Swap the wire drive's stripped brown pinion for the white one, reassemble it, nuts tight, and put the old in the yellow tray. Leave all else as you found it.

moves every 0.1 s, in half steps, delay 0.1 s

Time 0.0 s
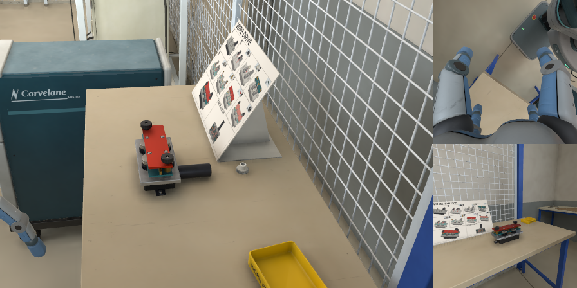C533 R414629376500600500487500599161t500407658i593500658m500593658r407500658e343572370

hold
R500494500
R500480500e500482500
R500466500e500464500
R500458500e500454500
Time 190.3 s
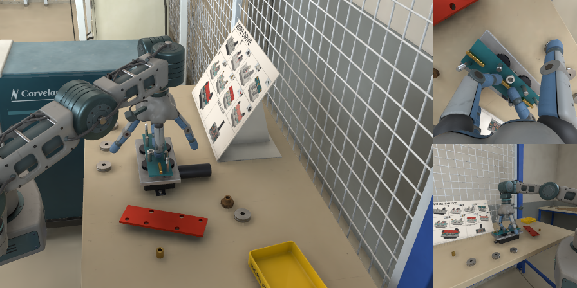C533 R467667509500600500479500598022t500480657i609500650m500521656r403500656e439611454

Rt500499500m500501500
Rt500498500m500503500
hold
hold
R500498500
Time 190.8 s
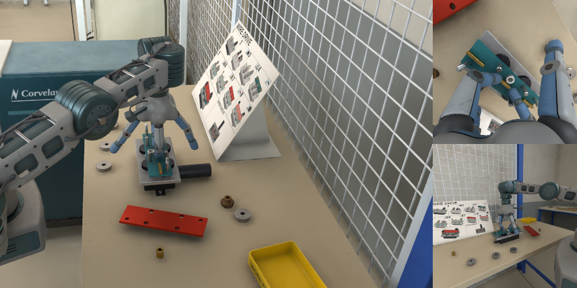C533 R467668509500600500479500598027t500478657i609500650m500523657r403500656e439611454

R500488500t500499500
R500476500m500499500
R500458500t500498500i507500495m500500501r487500493
R500444500i510500492r485500492
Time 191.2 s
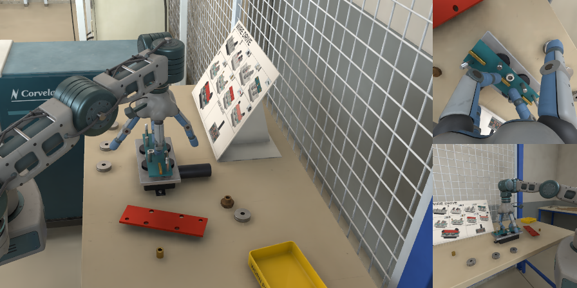C533 R467664509500600500479500598028t500477657i609500650m500524657r403500656e439609453

R500436500i510500492m500501500r482500488
R500438500t500494500i509500492m500507500r486500490
R500450500r487500490
R500468500i504500496r492500494
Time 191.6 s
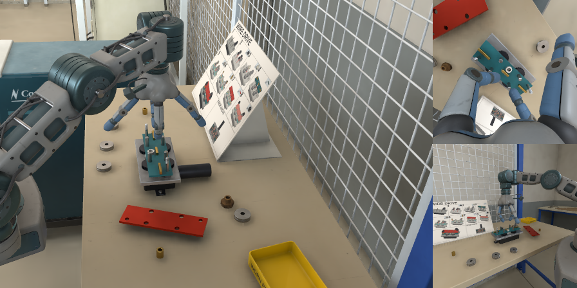C533 R467651509500600500479500598036t500473657i621500641m500527657r383500644e439597452

R500484500r495500495
Rr498500498
Ri501500499
Rr499500499
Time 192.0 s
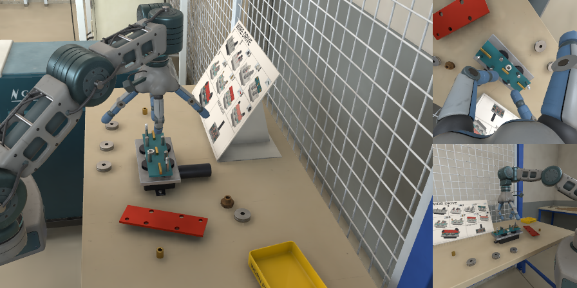C533 R467648509500600500479500598043t500470657i624500638m500531657r376500638e439592452

hold
R499500503
R493500509501500502500
R482500520501500506500
R469500535501502509500t500499500
R457502549502502511500e493472523
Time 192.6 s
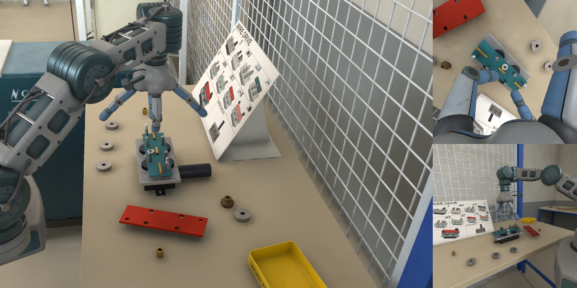C533 R464648511497600500479499598043t500470657i624500638m500531657r376500638e440591453

R447502559503502512500e487466524
R436504564503504512500e485460530
R432508566503506512500e487458533
R428512563501506509500e482460532
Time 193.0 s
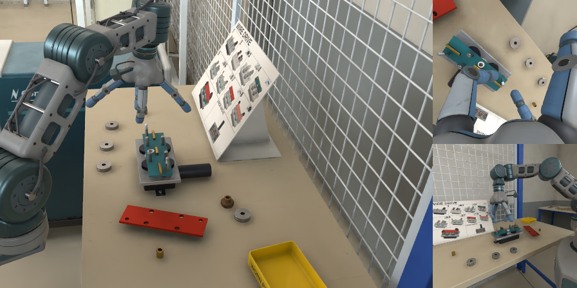C533 R452649524488599501482497598043t500469657i624500638m500531657r376500638e438584458

R428516555500506504500e477456535
R432522545500506500500e472456528
R439526534500506496500e473458525
R446532523498504492500
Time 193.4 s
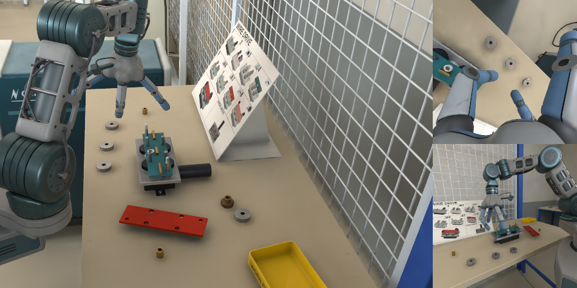C533 R437654535485599502487496599044t500469657i624500638m500531657r376500638e433575466

R457530514498502489500
R467528503499500487500
R477526497499500487500
R485522495499500487500
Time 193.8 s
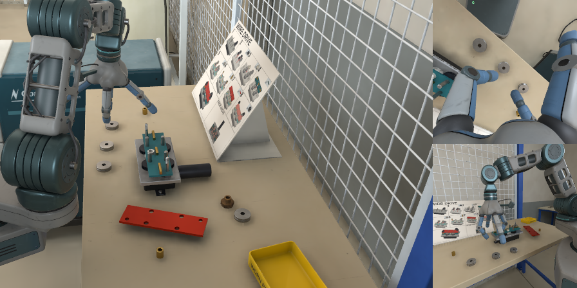C533 R429660537493600500488499599044t500469657i624500638m500531657r376500638e428573469

R490516492500498488500e490466511
R494510494501498490500
hold
Re495484512
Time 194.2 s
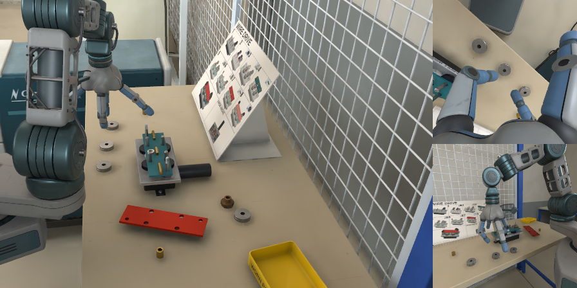C533 R428664536500600500487500599044t500469657i624500638m500531657r376500638e425568470

hold
hold
R499500498
R501500497
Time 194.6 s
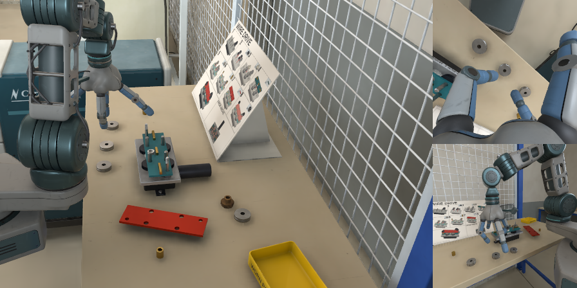C533 R428663536500600500487500599044t500469657i624500638m500531657r376500638e424566471

R500514500
R500526500
R499544498
R500558500
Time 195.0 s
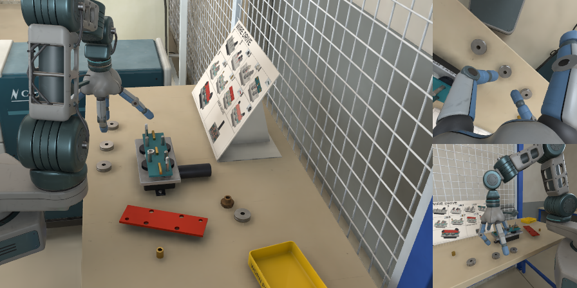C533 R428667536500600500487500599044t500469657i624500638m500531657r376500638e424566472

R500554500
R501538497
R501518497
hold
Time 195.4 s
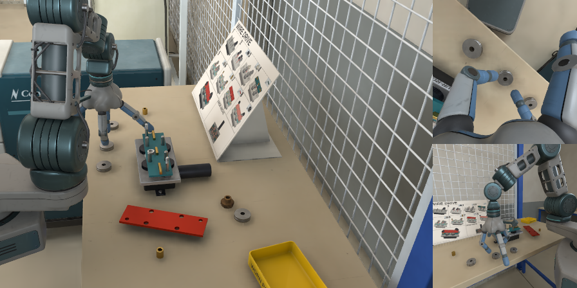C533 R428677536500600500487500599044t500469657i624500638m500531657r376500638e425569478

R500500500
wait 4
R500510500
R500522500
R499530503
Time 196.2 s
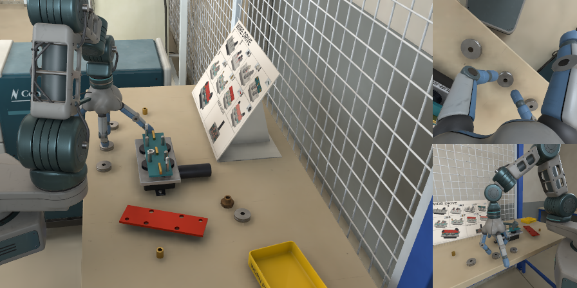C533 R428679536500600500487500599044t500469657i624500638m500531657r376500638e425569478

R500530500
R500522500
R500512500
hold
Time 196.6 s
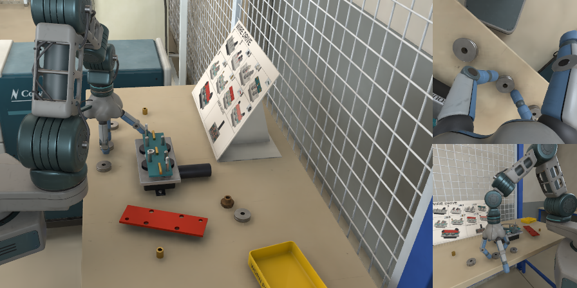C533 R428684536500600500487500599043t500469657i624500638m500531657r376500638e425571482

hold
Rt500504500m500496500
hold
hold
Rt500504500m500496500
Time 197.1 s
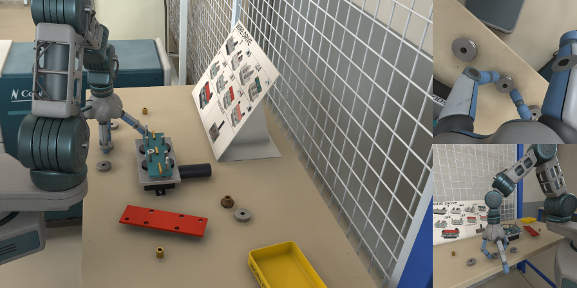C533 R428684536500600500487500599037t500472657i624500638m500528657r376500638e425571482

Rt500502500i500500501m500496499r500500501
Rt500505498i497500503m500491496r503500503
Rt500508496i493500506m500485493r507500506
Rt500509496
Ri493500505m500486494r507500505
Ri493500505r507500505
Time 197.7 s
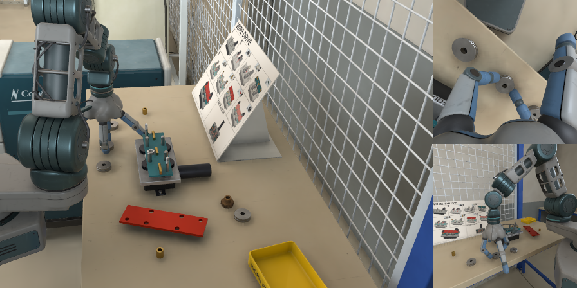C533 R428684536500600500487500599034t500473657i619500642m500526656r381500642e425571482

Ri493500505r507500505
Ri493500505r507500505
Ri493500505r507500505
R500492500i493500504r507500504
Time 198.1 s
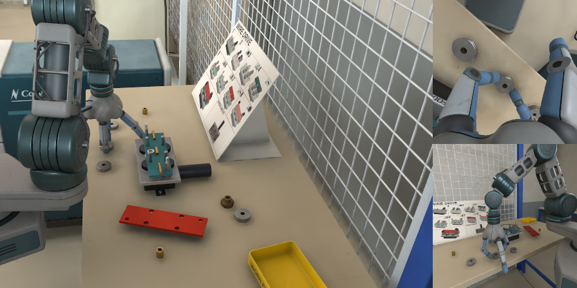C533 R428684536500600500487500599034t500473657i611500648m500526656r389500648e425571482

R500478500i493500504r507500504
R500462500i492500504r508500504
R501448497500502500500i493500504r507500504
R506428494500506500500
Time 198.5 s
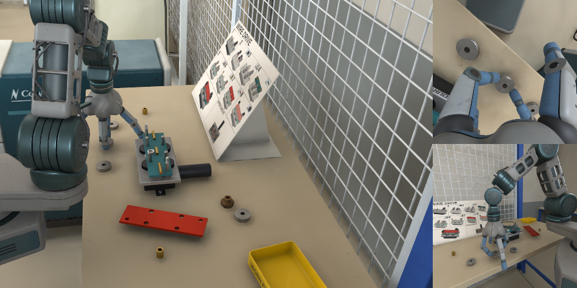C533 R428680536500600500487500599034t500473657i603500653m500526656r397500653e425569480

R510412489500508500500
R514410485498510501500
R518418483498514501500
R527440475498522501500
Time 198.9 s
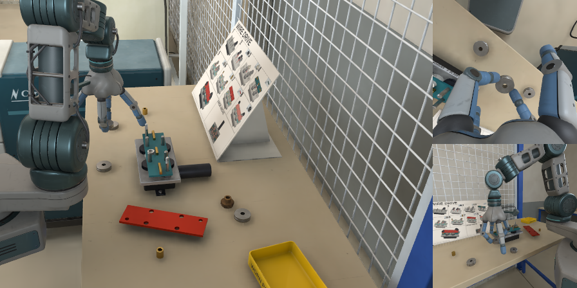C533 R430663534500600501492499600034t500473657i598500656m500526656r402500656e425565469

R537462464500530500500
R543484456500536500500
R542496454500536500500
R543500456497536499500
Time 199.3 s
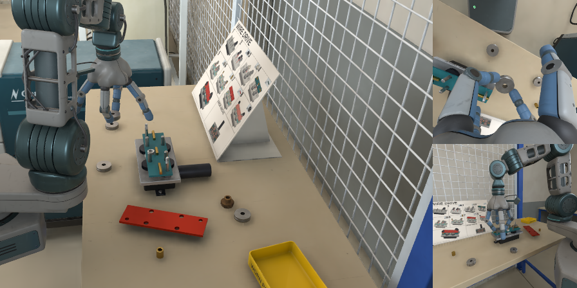C533 R437654527500600501512499599034t500473657i598500656m500526656r402500656e425564460

R543502456497536499500
R543502456500538500500
R542502454500538500500
R542500454500536500500
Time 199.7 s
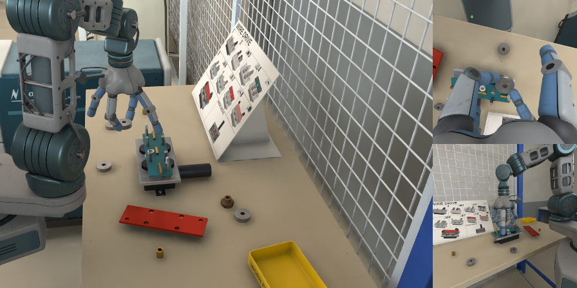C533 R446655517500600500538500592034t500473657i598500656m500526656r402500656e426563453

R542502454499536498500
R545502455499536498500
R543502456500536500500
R542508457500534500500
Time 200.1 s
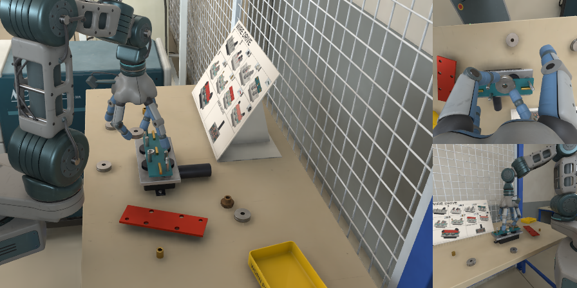C533 R455655508500600500562500579034t500473657i598500656m500526656r402500656e426563447

R537516460500532500500
R528518472500524500500
R517516481499514498500
R507508491499506498500
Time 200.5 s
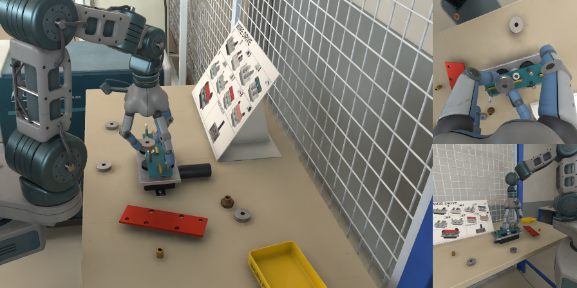C533 R463658500500600500578500563034t500473657i598500656m500526656r402500656e427563445

hold
hold
hold
R500500500
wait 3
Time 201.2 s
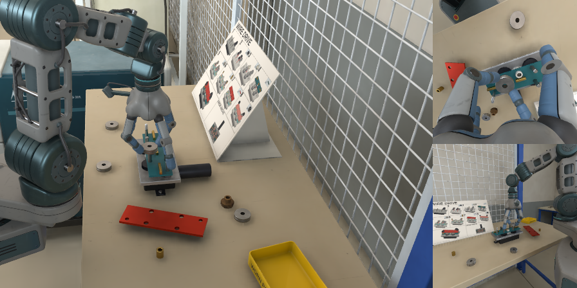C533 R464659499500600500579500561034t500473657i598500656m500526656r402500656e427563445

hold
R500504500
R500510500
R500512500
R500508500
R500508500
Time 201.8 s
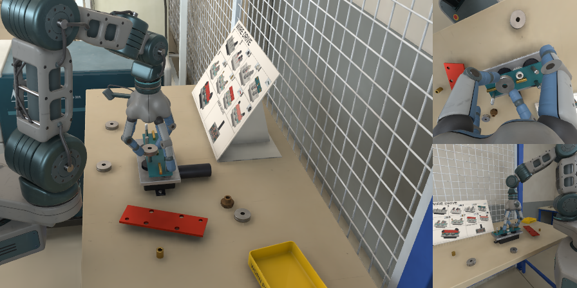C533 R464661499500600500579500561034t500473657i598500656m500526656r402500656e427563445

R500508500
hold
hold
hold
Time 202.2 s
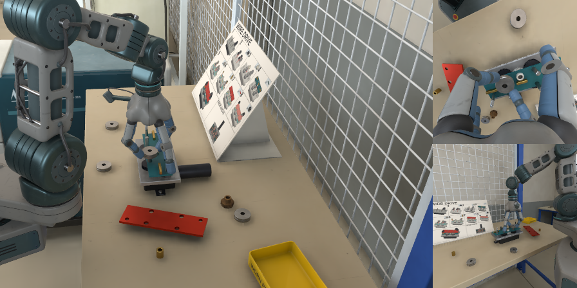C533 R464662499500600500579500561034t500473657i598500656m500526656r402500656e428563446

R500508500
R500516500
R500522500
R500522500
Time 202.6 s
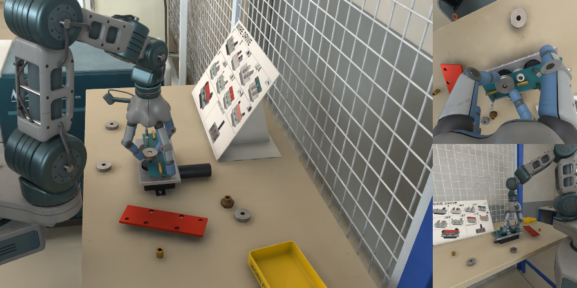C533 R464664499500600500579500561034t500473657i598500656m500526656r402500656e428563447

R500516500
R500510500
hold
hold
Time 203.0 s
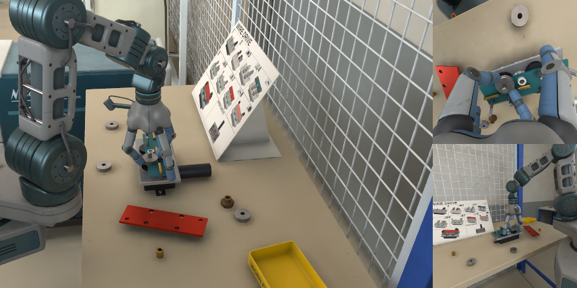C533 R464668499500600500579500561034t500473657i598500656m500526656r402500656e429564448

Rt500507497i499500500m500490496r501500500
Rt500502499i499500500m500497499r501500500
Rt500499500i501500500m500501500r499500500
Rt500498500i501500500m500502500r499500500
R500500500
R500488500
R500470500
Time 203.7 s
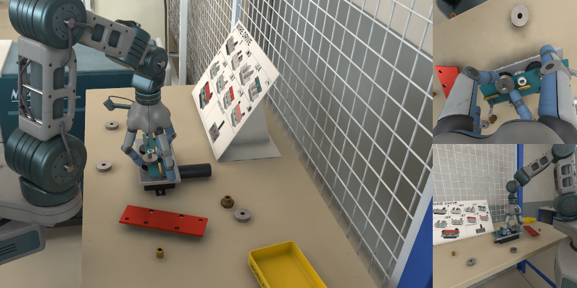C533 R464668499500600500579500561039t500471657i598500656m500528656r402500656e429564448

R500450500i501500499r499500499
R496440500501504502500t500499500i513500492m500501500r487500492
R479452508501514502500t500499501i518500488m500502501r485500491
R460476515498526501500t500499501i520500487r485500491
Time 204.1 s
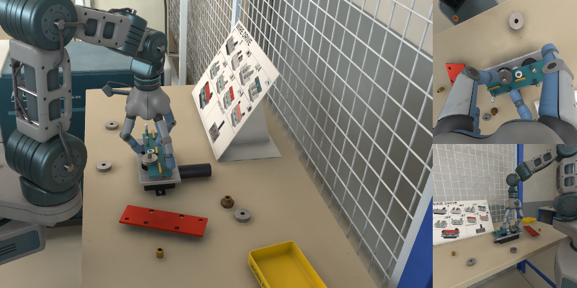C533 R463657499500600501581499559039t500471657i604500652m500529657r396500652e426563444

R446504523498534501500t500499501i515500489m500502501r487500491
R441526526500538500500i509500493r489500491
R440540524500540500500i505500496r492500493
R439548522500540500500e505504520
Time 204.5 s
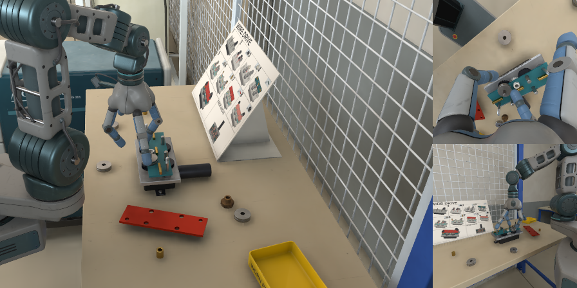C533 R452659503501600500593499537042t500469658i622500640m500530657r380500642e424563444

R439552522501540502500
R441552521501538502500
R442552523501536502500r499500499
R446550523500534500500
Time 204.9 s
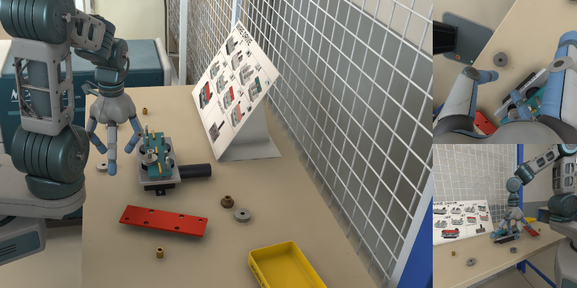C533 R439670508500600500600500509042t500469658i624500639m500531657r377500639e425563450

R460538515500528500500
R473524509503518501500
R486512504
R497502502501502502500
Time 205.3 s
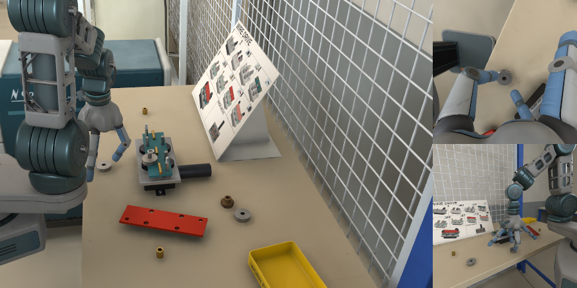C533 R431677511500600500600500491042t500469658i624500639m500531657r376500638e424564458

hold
R502500499500500500500
hold
R500500500
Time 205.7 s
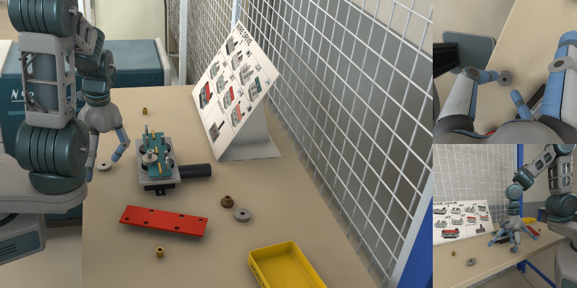C533 R431677511500600500600500491042t500469658i624500639m500531657r376500638e425564458

hold
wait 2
R500510500
R501522502
R501528502e505510520
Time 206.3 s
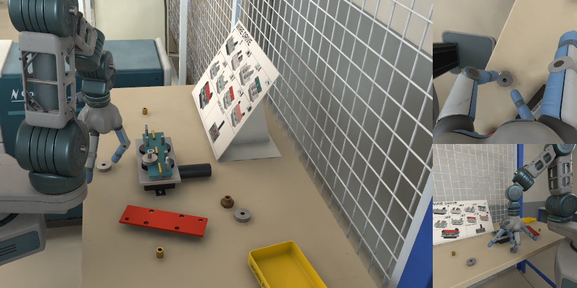C533 R431679511500600500600500491042t500469658i624500639m500531657r376500638e425564459

R500528500
R499520498
R500512500
R500506500
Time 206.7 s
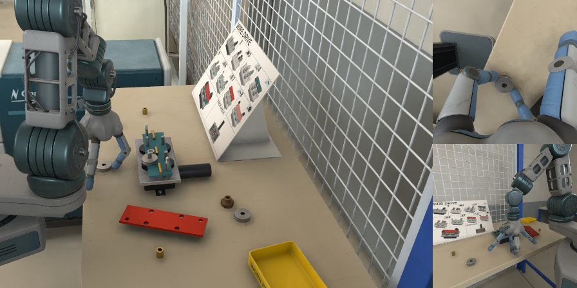C533 R431684511500600500600500491042t500469658i624500639m500531657r376500638e425565463

hold
Rt500499500
Rt500505500m500495500
hold
Rt500505500m500495500
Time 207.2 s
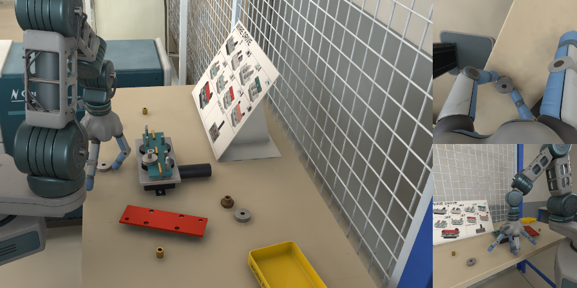C533 R431684512500600500600500491041t500470658i624500639m500530657r376500638e425565463

Rt500501499m500498499
R502504499t500505498i499500501m500493497r501500501
Rt500509496i496500504m500487494r504500504
Rt500511496i493500506m500484494r507500506
Rt500510496i493500506m500485494r507500506
